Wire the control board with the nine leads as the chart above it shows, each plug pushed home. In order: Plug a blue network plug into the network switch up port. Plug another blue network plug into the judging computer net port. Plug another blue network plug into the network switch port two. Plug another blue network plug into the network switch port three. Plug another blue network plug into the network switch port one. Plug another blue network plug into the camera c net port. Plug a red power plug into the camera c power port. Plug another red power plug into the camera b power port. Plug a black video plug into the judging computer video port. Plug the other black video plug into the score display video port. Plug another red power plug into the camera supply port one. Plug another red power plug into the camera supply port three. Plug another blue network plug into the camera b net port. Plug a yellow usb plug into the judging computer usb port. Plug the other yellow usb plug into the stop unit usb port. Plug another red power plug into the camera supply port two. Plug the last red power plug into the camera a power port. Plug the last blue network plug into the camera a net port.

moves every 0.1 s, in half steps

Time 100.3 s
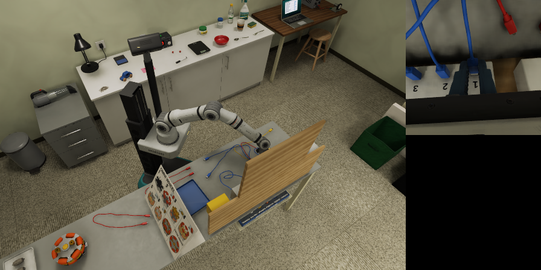C552 R609854448530582451585501553014e514762502

R506500490
R507498488
hold
R503498493
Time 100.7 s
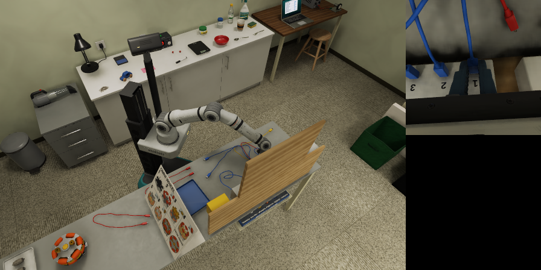C552 R610854447530582451585501553014e514764502

hold
hold
R506498492
R507498488
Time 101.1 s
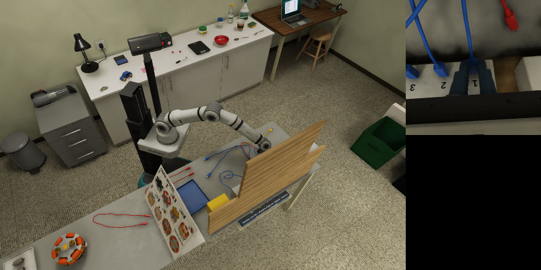C552 R610854446529582451585501553014e514764501

R508498486
R509500484
R508500486
R506498490
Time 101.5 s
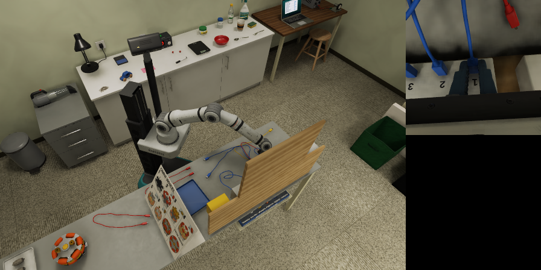C552 R611854445529582451585501552014e515765501

hold
hold
R502500494
R501500498
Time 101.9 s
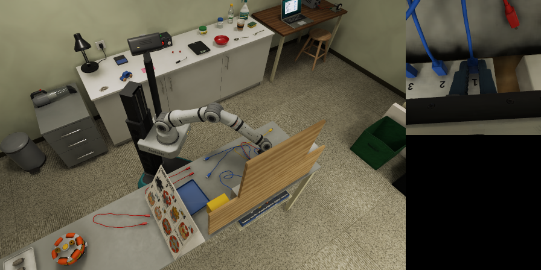C552 R611854445530582451585501552014e515765501

R499498502
R497498503
hold
hold
R499500502
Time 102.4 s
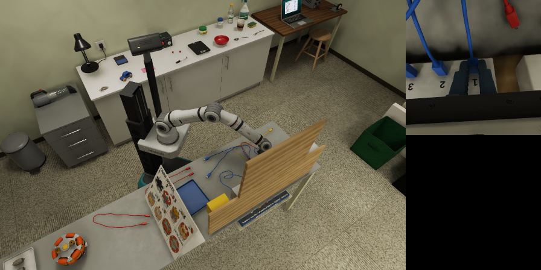C552 R611854445530582451585501553014e514764501

R500500500500502500514
hold
hold
hold
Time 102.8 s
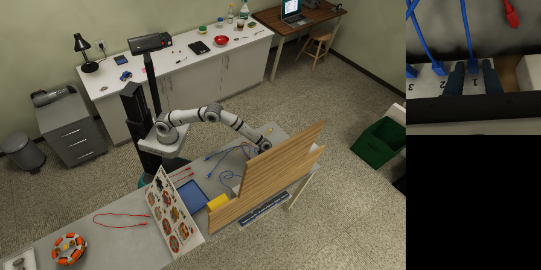C552 R611854445530582450585501552028e515764501

R497496503
R488486519
R475472539
R453460561500502500500
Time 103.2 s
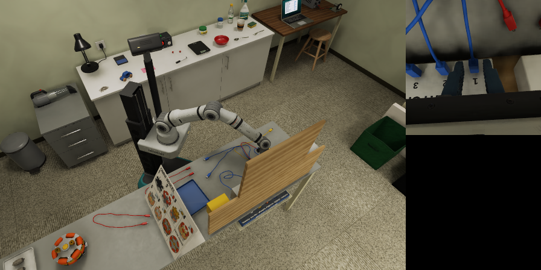C552 R608852449530581450585501552028e513760503

R432460565502510501500
R403472540506526500500
R381486505510542502500
R369494483510550502500
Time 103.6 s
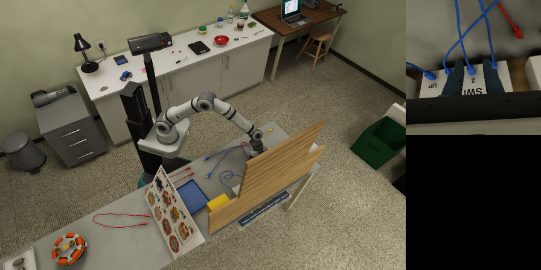C552 R590846457522583449593499538028e503747509

R365496481507552503500
R365496485505554504500
R365494487505554504500
R363492491503552503500
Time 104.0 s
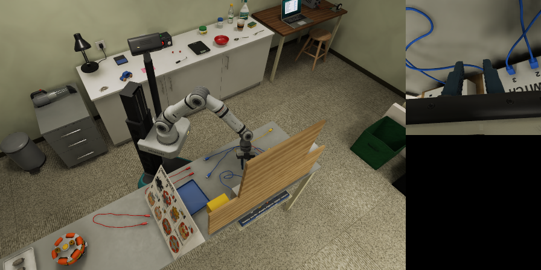C552 R563845454502586448600499503028e493738508

R363492497501552503500
R363490502498552504500
R366490505496550505500
R365494507494550504500
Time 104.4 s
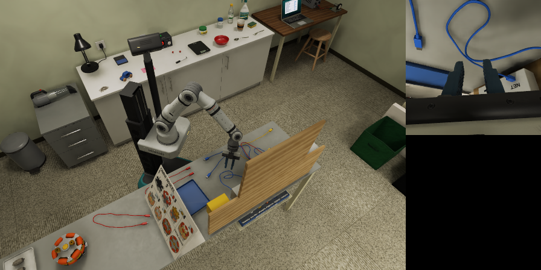C552 R536843454483585450595500468028e482731509

R368502510494548504500
R387520507494540504500
R412540505494530504500
R448550500496518505500
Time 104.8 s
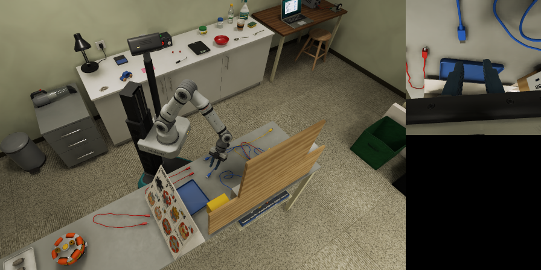C552 R515846456470583453584500445028e477728509

R477548499
R494528498
R498510499
hold
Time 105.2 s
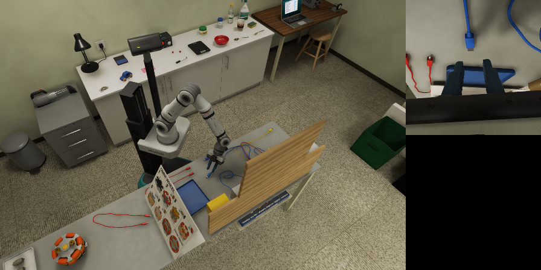C552 R510854456466582454581500441028e481731506

hold
R496532498501504498500
R490562498501508498500
R489570495
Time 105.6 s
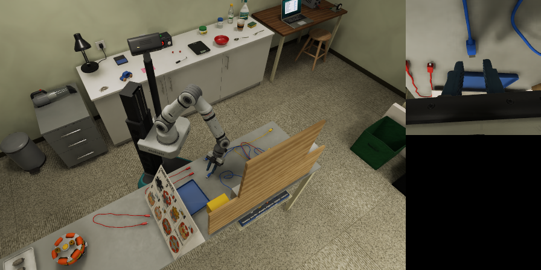C552 R509860455465582455579500439028e484734504

R493552497
R496530500
R498514499
R500504500
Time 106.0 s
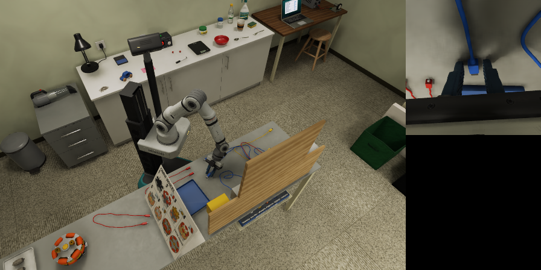C552 R508867455465582455579500438027e489738501

hold
R500500500500500500472
hold
hold
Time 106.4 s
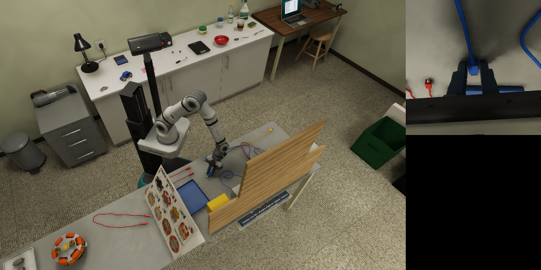C552 R509867455465582455579500438015e489738501

hold
hold
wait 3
R501470498
R507434494500496500500
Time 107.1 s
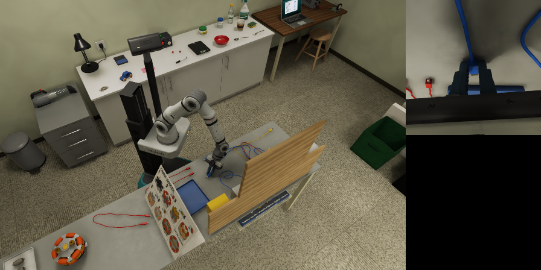C552 R509866455465582455579500438014e488737502

R522400489503486499500
R535384484503476499500
R543374479503468499500
R543372481503464499500
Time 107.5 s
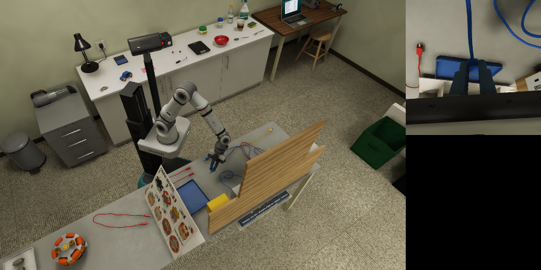C552 R515843452473583452587500451014e474727509

R539370484503464499500
R531370487501462498500
R523368492498462499500
R521368496497462501500
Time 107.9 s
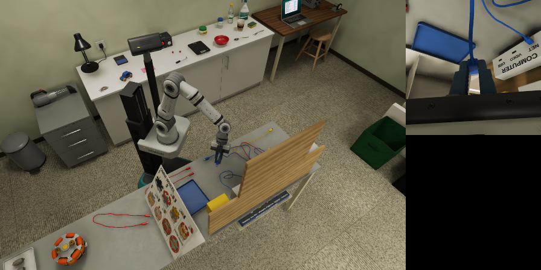C552 R521816449487584447597500475014e458720517

R540380503497456501500
R566402508497450501500
R599450513497452501500
R624498514498456499500
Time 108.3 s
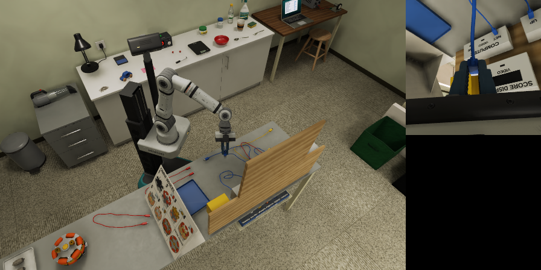C552 R533796451504583444600500507014e452718521

R637532520500460500500
R634540527501462498500
R631542535501462498500
R629544534499462497500
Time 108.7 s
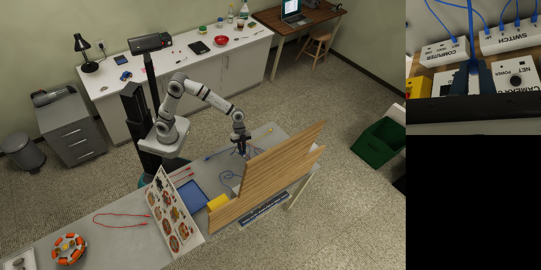C552 R560803456518583447594501534014e467723517

R628548520499466497500
R619550500499472497500
R596546462501482498500
R571538434
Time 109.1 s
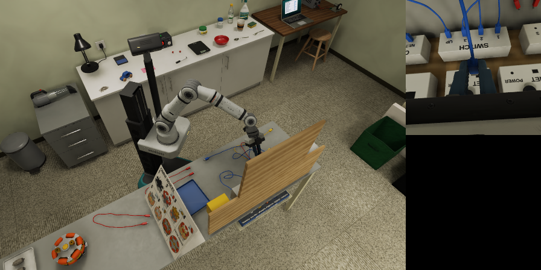C552 R584812456529582451586501552014e484732512

R544530430
R528522447
R514512471498500499500
hold
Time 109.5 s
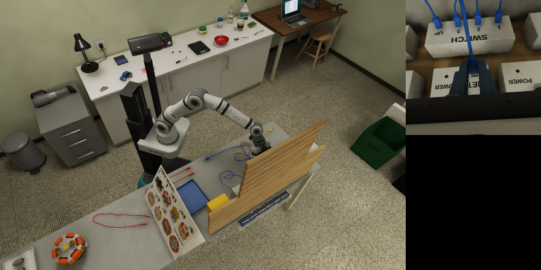C552 R591817445530582452585500552014e492738506

hold
hold
hold
R503506493498500499500
R506512485
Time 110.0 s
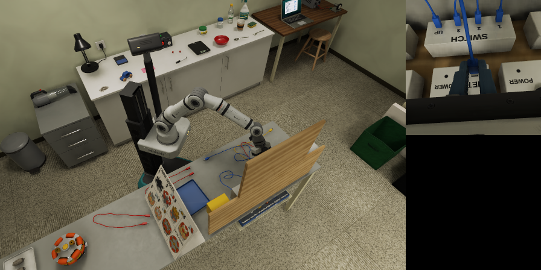C552 R591817445530582451585500552014e492739506

R509514482498500499500
R509508484
R507502488
R506500490
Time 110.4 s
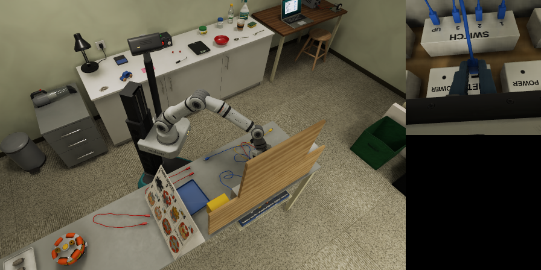C552 R593819441530581450585500552014e494741504

R506500492
R506500492
R504498491
R506498490
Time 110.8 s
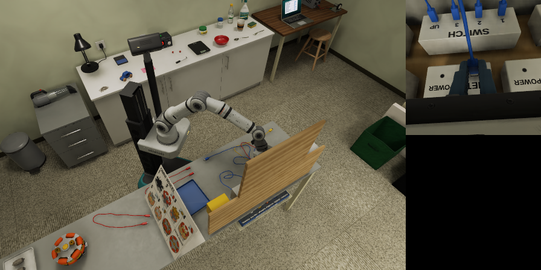C552 R594819440530582450585501552014e496742503

R507500488
R507500488499500497500
R505500489
hold
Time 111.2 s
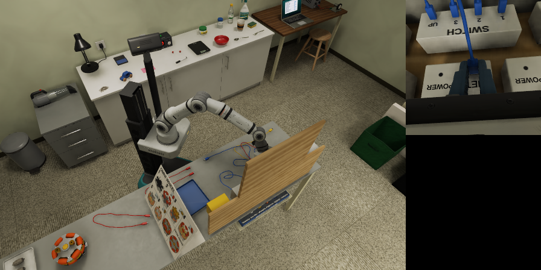C552 R595819438531581451585500553014e496743502

hold
R504498491
R505498487
R508500486
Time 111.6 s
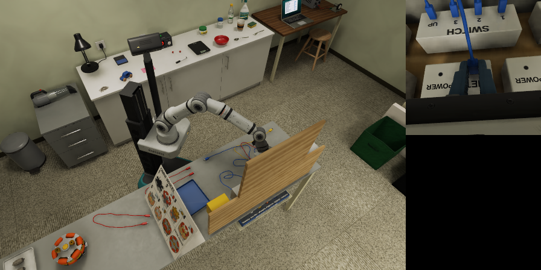C552 R595819438530582451585500553014e497743502

R509500484
R509500484
R505500489
hold
hold
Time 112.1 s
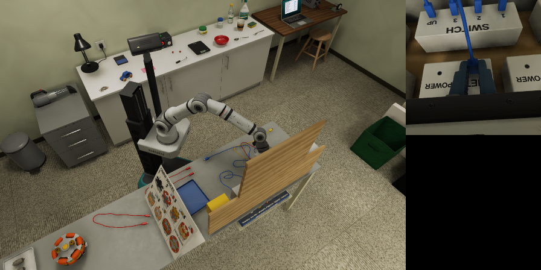C552 R596819437530582451585500552014e497744501

R502500494
R499500497
R497500501
hold
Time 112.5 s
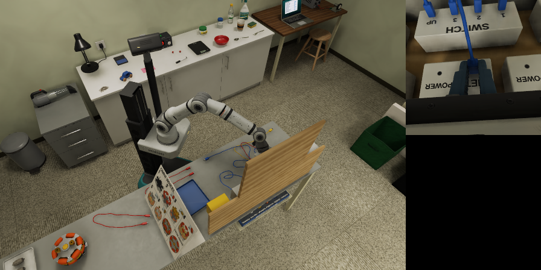C552 R596819437531581450585500553014e497744501

R497498503
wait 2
R497500501
R500500500499502502514
hold
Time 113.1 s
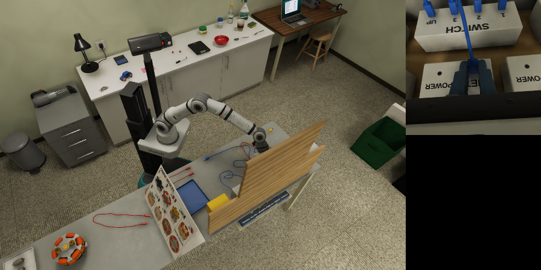C552 R596819437531581450585500552014e497744502

hold
hold
R497496503
R487486521
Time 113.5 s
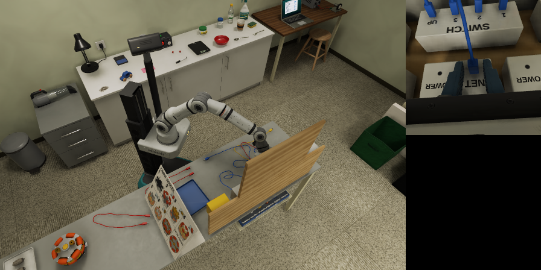C552 R596819437530581450586501552028e497744502

R472470541500498500497
R448450558501498503500
R429440557501500509500
R410434519501498518500
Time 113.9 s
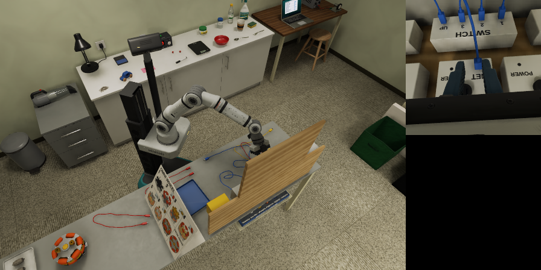C552 R586811447529582450585502553025e487734508

R400430476503496525500
R391434449505494530500
R388440447509492532500
R383452447513490531500
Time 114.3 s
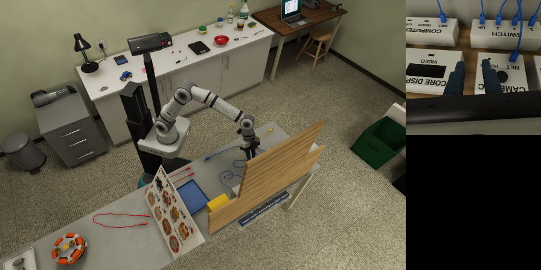C552 R565798440515587453581516556025e475728508

R378464443516488530500
R375480442518486529500
R374490444522484526500
R373496445523482523500
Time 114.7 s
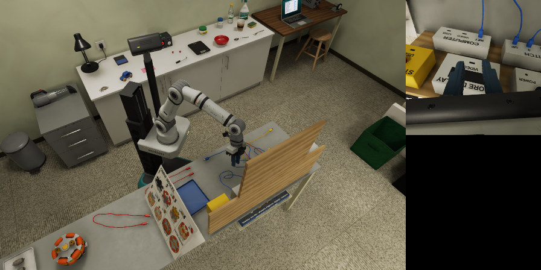C552 R540793429501594465571524567025e466725505

R375500446525480519500
R376500449526480515500
R377502447526478511500
R377500447526478506500
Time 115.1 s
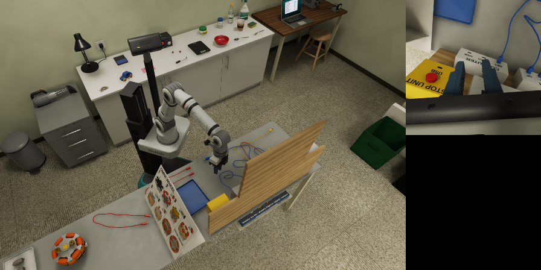C552 R515793418495598482558517580025e459724499

R379500448527476503500
R381500448527474498500
R381502447525474493500
R381498447522474488500
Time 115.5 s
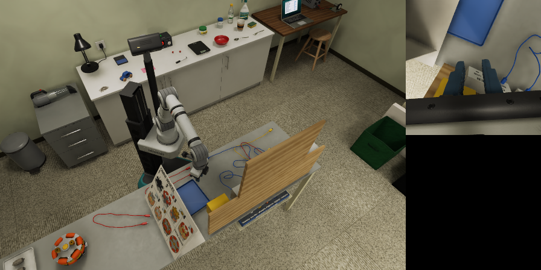C552 R491793408498600500542501591025e452726491

R381498447519474484500
R384498446517472481500
R385498444514472478500
R387498443511472474500
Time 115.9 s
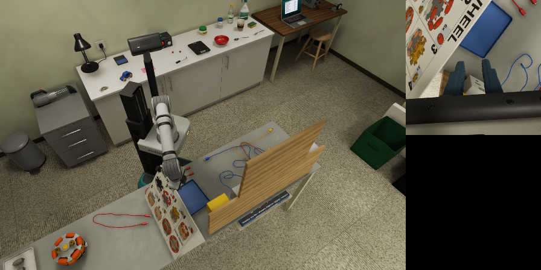C552 R467793397510598514523484596025e443730480

R387502444508472471500
R388514447504472469500
R388528445500472470500
R396550448495474470500
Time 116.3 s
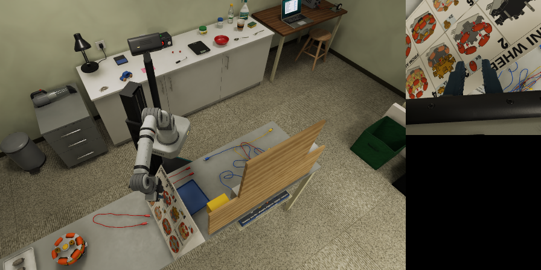C552 R444795385528594521499478598025e431739466

R403566451493478471500
R414584458491480475500
R423596462490482476500
R433606468489486478500
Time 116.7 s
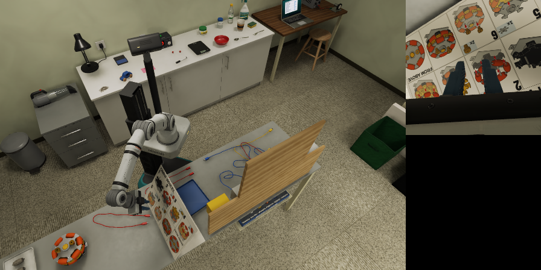C552 R427808377540589522483484597025e419751454

R438610472489488480500
R443614476488490482500
R449618481489490485500
R463614489491494490500
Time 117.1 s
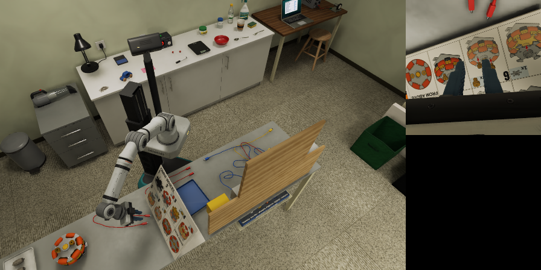C552 R414834371552583519472496596025e409765447

R476606496492496492500
R493584501
R501560503
R504530502
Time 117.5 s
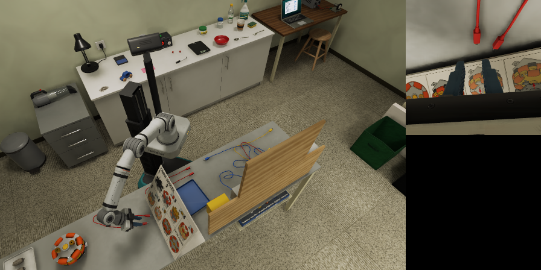C552 R411852371555582518470500595025e406772444

hold
hold
hold
R501512503500502500500
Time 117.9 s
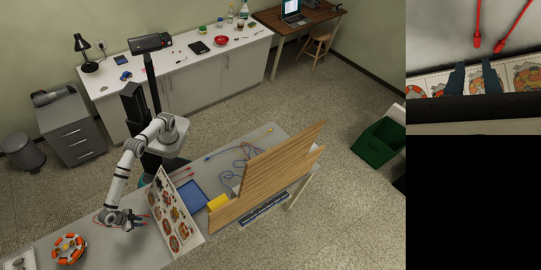C552 R411854371555582517470500595025e406773444

R503526508500506500500
R504536510500508500500
R504536510500510500500
R503538508500508500500
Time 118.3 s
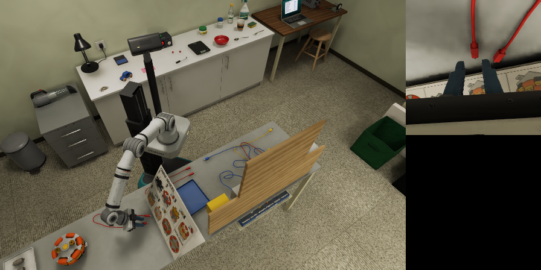C552 R412861373556582514476500597025e405772444

R503538508
R505530504500502500500
R504518502
R502510501
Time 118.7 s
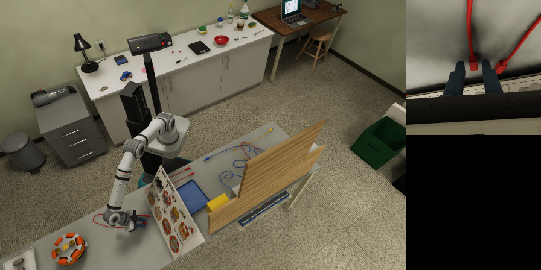C552 R413866374556582513477500597025e405774443

R500506500
R500504500
R500504500
R502504501500500500475
hold
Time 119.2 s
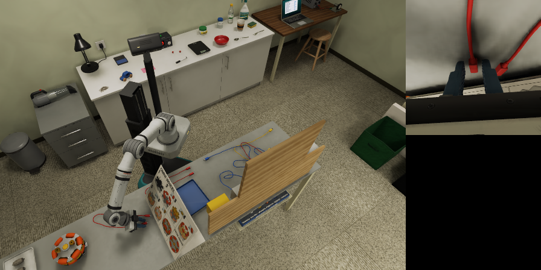C552 R413867374556582513477500597025e405774443

hold
hold
hold
hold
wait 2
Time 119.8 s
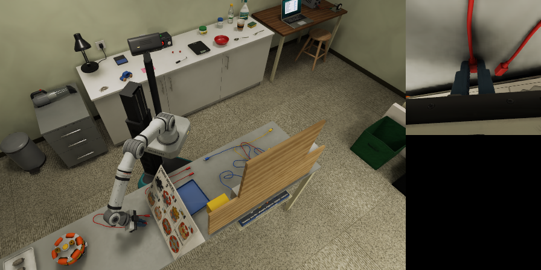C552 R413867374556582513477500597011e405774443

R500488500
R501470498
R500442496
R500420496498502499500
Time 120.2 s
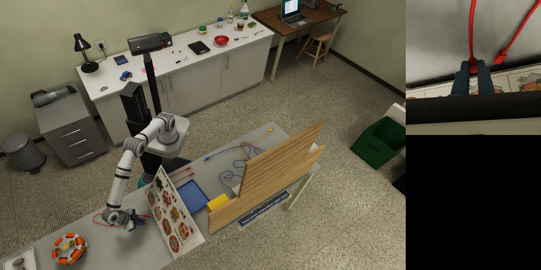C552 R413860373556582513477500597011e405771444

R500388496498508499500
R500362494498518499500
R502346494496528498500
R502344494495536496500
